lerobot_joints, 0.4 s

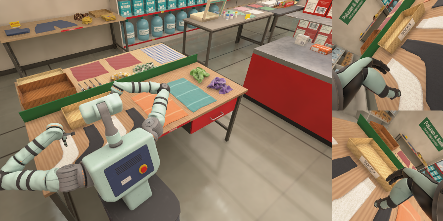R joints 100 80 -57 120 -137 101 -146, 549 -206 959, -1 0 -100, 100 0 -1, 56, tips 13 6 105, 18 75 106, 3 74 105. L joints 76 71 -35 137 102 -112 101, 480 168 901, 0 1 -100, -98 21 0, 55, tips 13 -6 105, 18 -72 106, 3 -74 105. Torso joints 112. Base. Camera -524 226 1814, 59 -50 -64, -65 -76 0
{"right_j1.pos": 100.0, "right_j2.pos": 79.6, "right_j3.pos": -57.2, "right_j4.pos": 120.5, "right_j5.pos": -137.1, "right_j6.pos": 101.2, "right_j7.pos": -145.7, "right_grip.pos": 69, "right_thumb_x.pos": 12.8, "right_thumb_y.pos": 5.6, "right_thumb_z.pos": 104.5, "right_index_x.pos": 17.6, "right_index_y.pos": 74.8, "right_index_z.pos": 105.5, "right_middle_x.pos": 3.5, "right_middle_y.pos": 73.6, "right_middle_z.pos": 105.3, "left_j1.pos": 75.5, "left_j2.pos": 71.2, "left_j3.pos": -35.3, "left_j4.pos": 136.9, "left_j5.pos": 101.8, "left_j6.pos": -111.9, "left_j7.pos": 101.4, "left_grip.pos": 68, "left_thumb_x.pos": 12.9, "left_thumb_y.pos": -5.9, "left_thumb_z.pos": 104.5, "left_index_x.pos": 17.7, "left_index_y.pos": -72.3, "left_index_z.pos": 105.5, "left_middle_x.pos": 3.5, "left_middle_y.pos": -74.1, "left_middle_z.pos": 105.3, "t1.pos": 111.7, "forward.pos": 0.0, "left.pos": 0.0, "turn_left.pos": 0.0}

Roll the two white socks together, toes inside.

{"right_j1.pos": 96.8, "right_j2.pos": 76.6, "right_j3.pos": -59.0, "right_j4.pos": 116.9, "right_j5.pos": -140.0, "right_j6.pos": 96.9, "right_j7.pos": -144.7, "right_grip.pos": 61, "right_thumb_x.pos": 12.8, "right_thumb_y.pos": 7.5, "right_thumb_z.pos": 104.6, "right_index_x.pos": 17.7, "right_index_y.pos": 70.8, "right_index_z.pos": 105.5, "right_middle_x.pos": 3.4, "right_middle_y.pos": 71.1, "right_middle_z.pos": 105.3, "left_j1.pos": 77.3, "left_j2.pos": 62.3, "left_j3.pos": -38.3, "left_j4.pos": 140.1, "left_j5.pos": 100.4, "left_j6.pos": -112.5, "left_j7.pos": 98.8, "left_grip.pos": 56, "left_thumb_x.pos": 12.8, "left_thumb_y.pos": -7.7, "left_thumb_z.pos": 104.8, "left_index_x.pos": 17.7, "left_index_y.pos": -70.8, "left_index_z.pos": 105.7, "left_middle_x.pos": 3.5, "left_middle_y.pos": -71.1, "left_middle_z.pos": 105.3, "t1.pos": 112.0, "forward.pos": 0.2, "left.pos": 0.0, "turn_left.pos": 0.0}
